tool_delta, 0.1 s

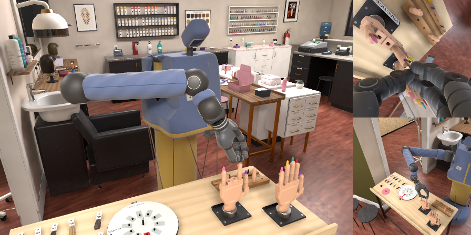R 231 497 862, 50 83 26, 34 -46 82, 0, tips 0 -7 176, 15 6 177, -15 4 177. Base. Camera 767, -1 36 93, 100 2 0

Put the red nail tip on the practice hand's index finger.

R500498502500500500500t500506497i500495498m500495498 B500500500
